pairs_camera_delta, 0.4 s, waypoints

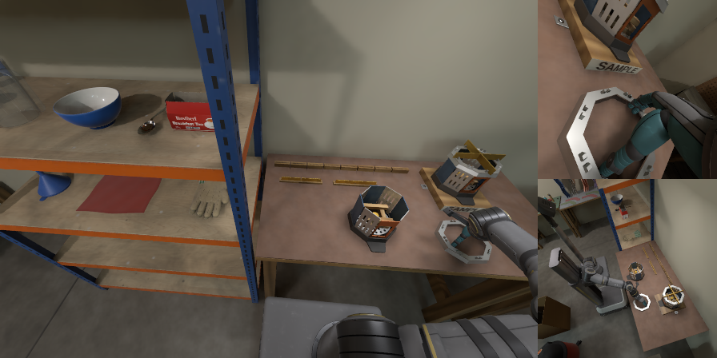R 638 195 708, 0 68 73, 92 -29 26, 81, tips 10 -12 102, 19 91 103, 4 91 105. Base. Camera 668, 0 -68 -73

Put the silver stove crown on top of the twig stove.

position x=-2 y=-12 z=-13 rotation rx=+0.0 ry=+0.1 rz=+0.2 thumb thumb_x=+2 thumb_y=-9 thumb_z=-4 index index_x=+1 index_y=+5 index_z=-2 middle middle_x=+0 middle_y=+5 middle_z=-1 | base forward=+0 left=+0 turn_left=+0.0
